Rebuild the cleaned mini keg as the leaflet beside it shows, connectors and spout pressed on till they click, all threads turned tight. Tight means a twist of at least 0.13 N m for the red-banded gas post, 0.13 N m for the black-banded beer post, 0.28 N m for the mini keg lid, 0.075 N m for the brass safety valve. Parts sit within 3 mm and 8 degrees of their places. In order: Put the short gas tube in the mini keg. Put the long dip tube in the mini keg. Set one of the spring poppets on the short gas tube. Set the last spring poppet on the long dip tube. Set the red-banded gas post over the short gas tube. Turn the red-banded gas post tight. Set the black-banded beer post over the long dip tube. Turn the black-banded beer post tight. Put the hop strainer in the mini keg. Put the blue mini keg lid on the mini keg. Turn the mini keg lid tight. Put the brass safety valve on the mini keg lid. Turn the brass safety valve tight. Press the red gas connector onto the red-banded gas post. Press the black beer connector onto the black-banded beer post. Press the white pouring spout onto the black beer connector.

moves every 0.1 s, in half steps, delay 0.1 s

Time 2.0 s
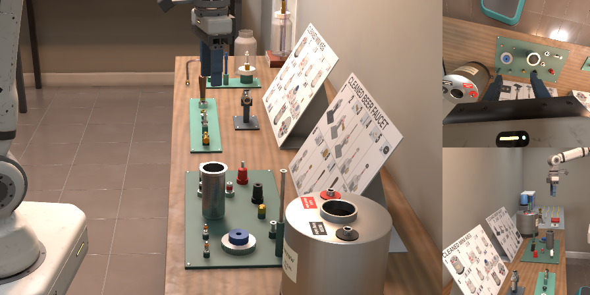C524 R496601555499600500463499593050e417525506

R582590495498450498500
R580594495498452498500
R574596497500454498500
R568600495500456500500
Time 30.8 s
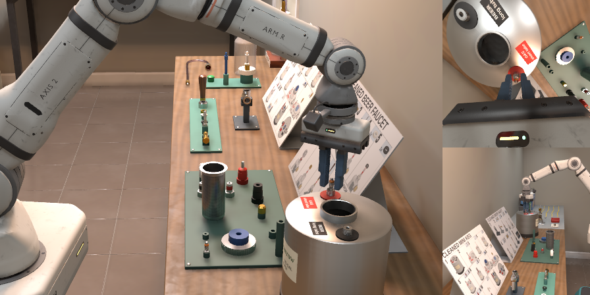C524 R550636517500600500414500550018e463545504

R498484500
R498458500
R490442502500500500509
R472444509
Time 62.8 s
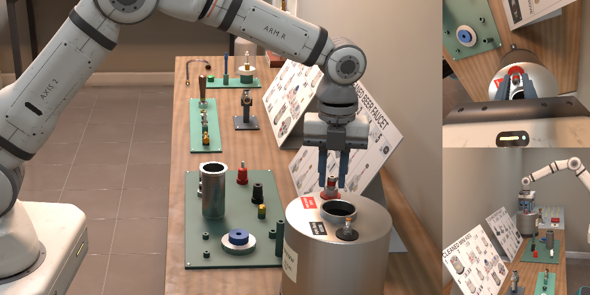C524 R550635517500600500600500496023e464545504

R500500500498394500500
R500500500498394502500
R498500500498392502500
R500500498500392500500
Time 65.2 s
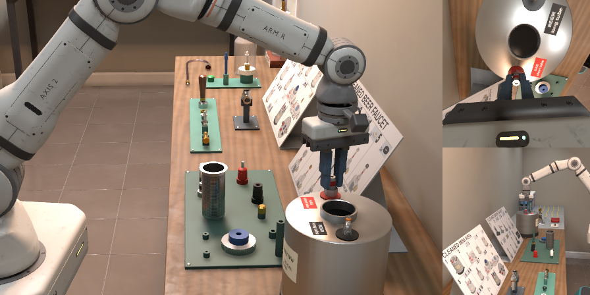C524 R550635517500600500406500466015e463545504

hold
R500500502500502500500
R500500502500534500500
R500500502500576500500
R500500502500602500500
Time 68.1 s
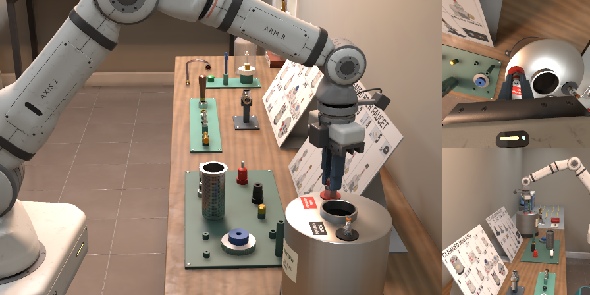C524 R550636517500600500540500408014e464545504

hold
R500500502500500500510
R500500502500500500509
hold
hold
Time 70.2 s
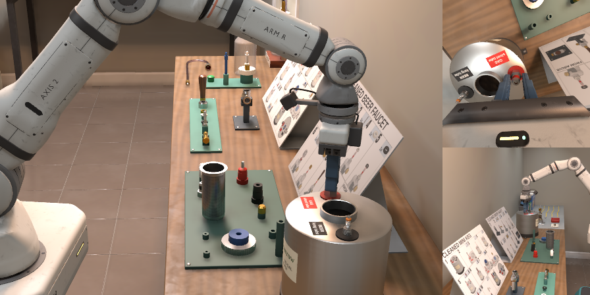C524 R550636517500600499515501599023e464545504

R500500500500392502500
R500500500500394502500
R500500500500394500500
R500498500500392500500
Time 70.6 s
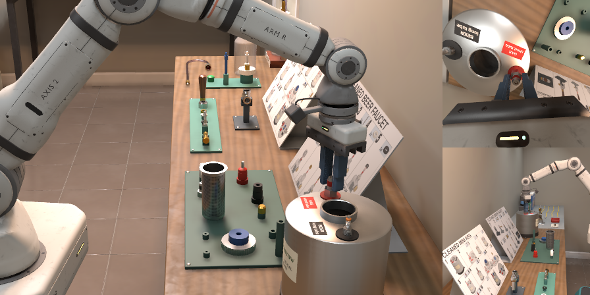C524 R550636517499600500442500581023e464545504

R500498500498392500500
R500500500498394500500
R500500500500394500500
R500500500500392500500
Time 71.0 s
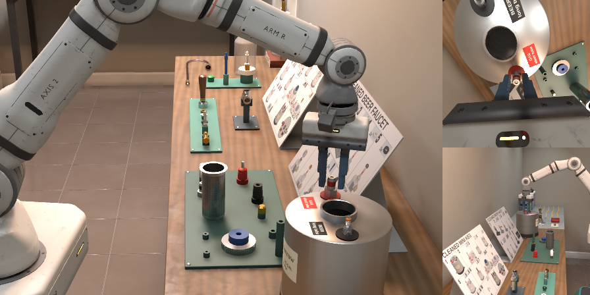C524 R550636517500600500401500517023e464545504

R500500500500408500500
R498500500498448500500
hold
R500500500
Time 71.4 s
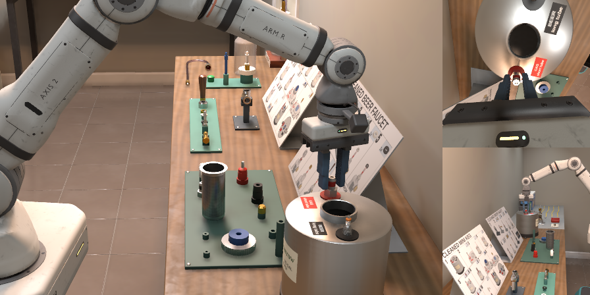C524 R550636517500600499406500466023e463545504

R500500500500502500477
hold
hold
hold
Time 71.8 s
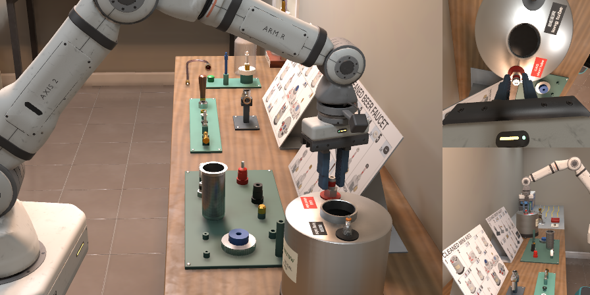C524 R550636517500600499406500466018e463545504

hold
hold
R500500500500516500500
R500500500502558500500
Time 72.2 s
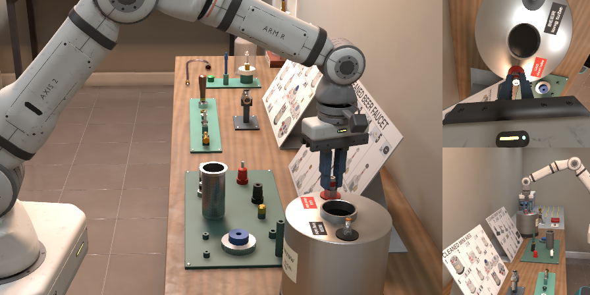C524 R550636517500600499406500467014e463545504

R500500500502594500500
R500500500502608500500
R500500500500610498500
R500500500500610498500
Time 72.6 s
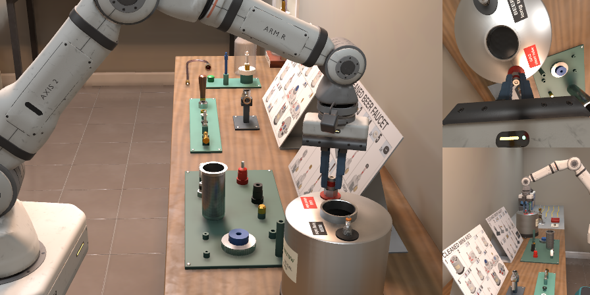C524 R550636517500600499405500532014e464545504

R500500500502612498500
R500500500500612498500
R500500500500612498500
R500500500500610498500
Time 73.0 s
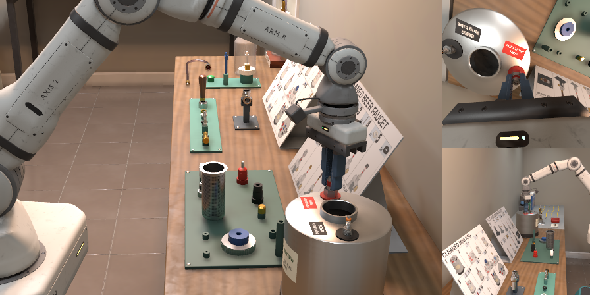C524 R550636517499600499467500594014e464545504

R498500500500610498500
R498500500500612498500
R498500502500612498500
R498500502502610500500
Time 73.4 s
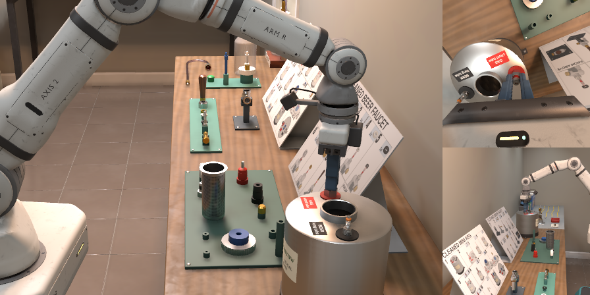C524 R550636516500600499536501593014e464545504

R498500502502610500500
R498500502502612500500
R500500502500612498500
R500500502500612498500
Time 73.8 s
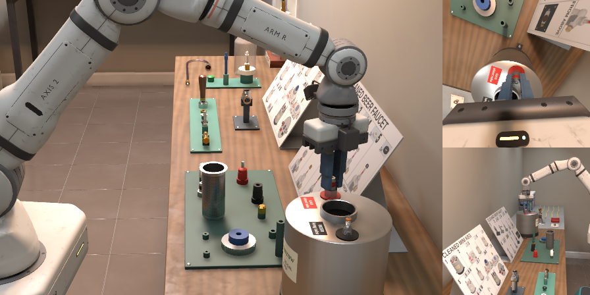C524 R550636516499600500592501539014e464545504

R500500502502610498500
R500500502502610498500
R500500502502604498500
R500500502500590498500
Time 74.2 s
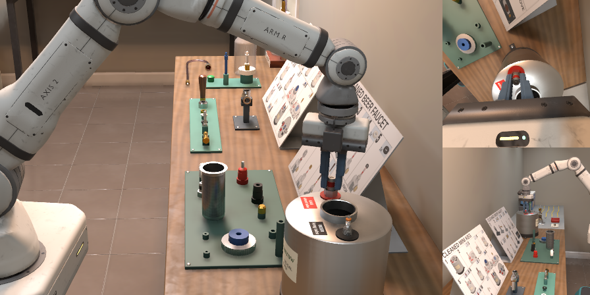C524 R550636517499600500593501462014e464545504

R500500500500572500500
R500500500500552500500
R500500500500536498500
hold
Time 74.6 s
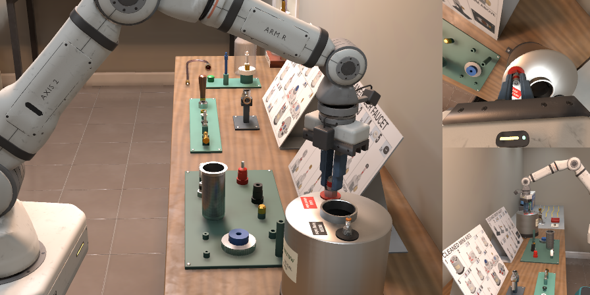C524 R550636517500600500564500423014e464545504

R500498500500506500500
hold
hold
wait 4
R500496500500518500500
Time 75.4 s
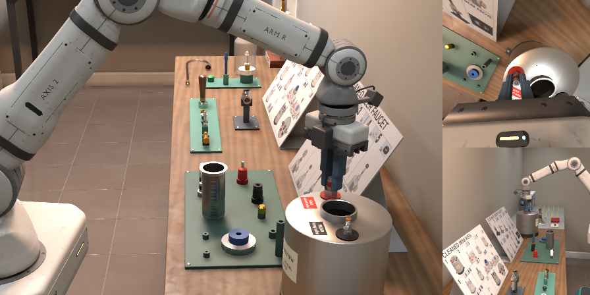C524 R550636517499600500562500422014e464545504

R500496500500534500500
R498498500500538498500
R498498500500532498500
R498498500500520500500
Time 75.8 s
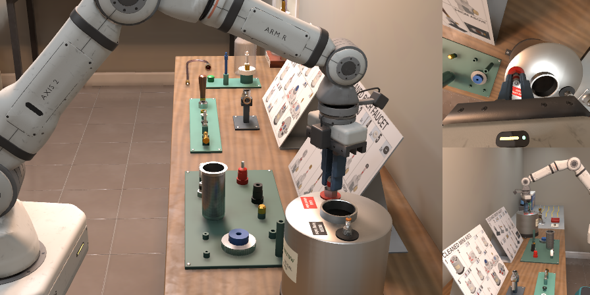C524 R550636517500600500548500412014e464545504

hold
hold
R500498500500500500510
R500498500500500500509
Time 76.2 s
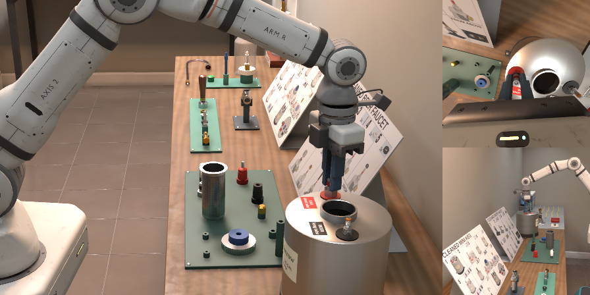C524 R550636517500600500540500408014e464545504

hold
R498498500
R498500500500494500500
R500500500500464500500
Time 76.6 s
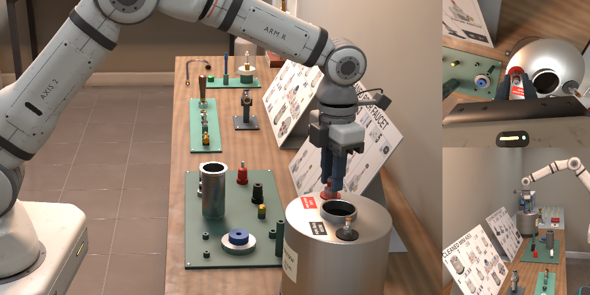C524 R550636517500600500540500408023e464545504

R500500500500432500500
R500500500500414500500
R498498500500410500500
R500498500498410500500
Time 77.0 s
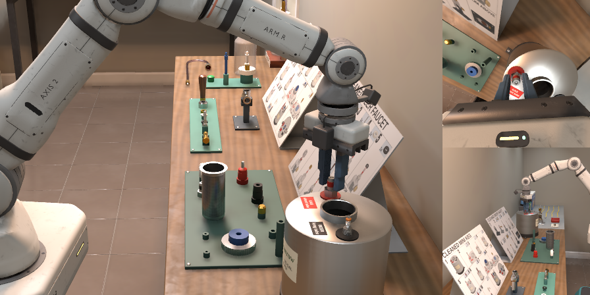C524 R550636517500600500578500438023e464545504

R500500500498410500500
R500500500500410502500
R500500500500416502500
R500500500500448500500
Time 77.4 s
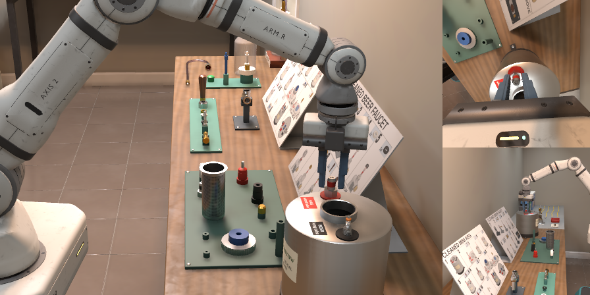C524 R550636517499600500600501490023e464545504

R498500500500480500500
hold
R500498500500500500477
hold
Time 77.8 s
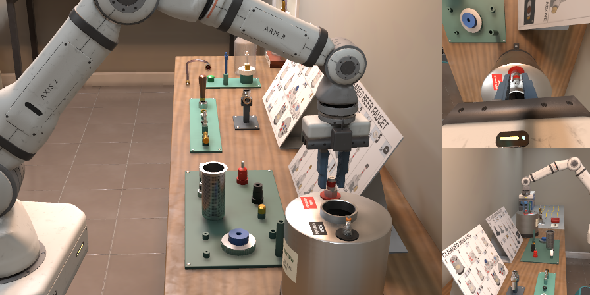C524 R550636517499600500599501514023e464545504

R500500500
hold
hold
hold
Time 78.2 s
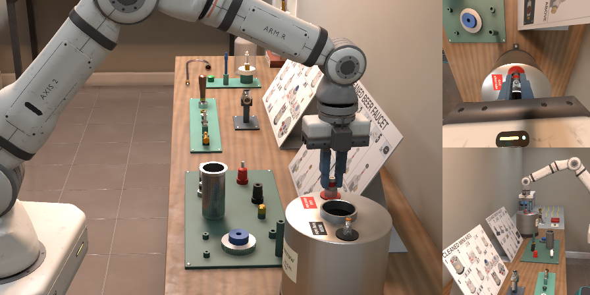C524 R550636517499600500599501514014e464545504

R500500500500506500500
R500500500500538500500
R500500500500574500500
R500500500500592498500
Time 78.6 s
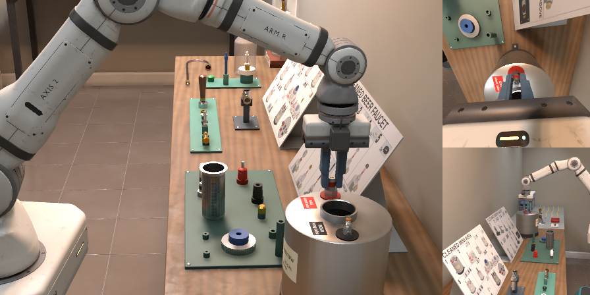C524 R550636517499600500600501497015e464545504

R500500500500592498500
R500500500500584500500
R500500500502574500500
R500500500500558500500
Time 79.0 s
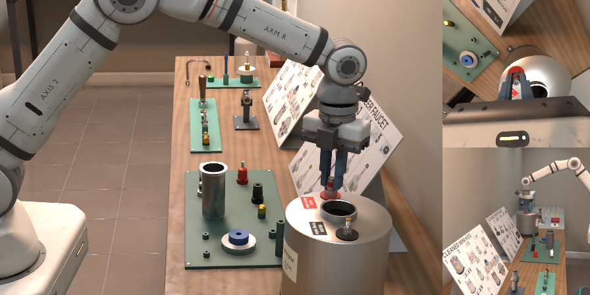C524 R550636517499600500579501439014e464545504

R498500500500540498500
R498500500500522498500
hold
hold
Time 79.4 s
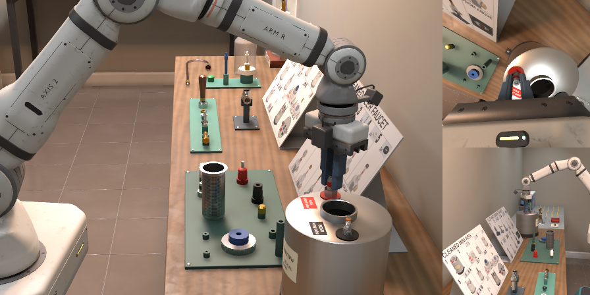C524 R550636517500600500562500422014e463545504

R498498500500500500510
R498494500500500500509
R498470500
R498446502500498500510
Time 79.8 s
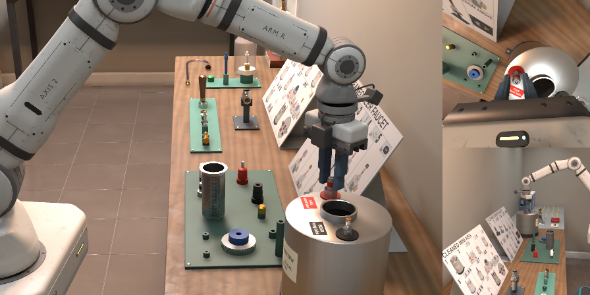C524 R550635517500600500562500421023e463545504

R490440512500488500500
R481450527500470500500
R466468547500440500500
R454482562500416500500
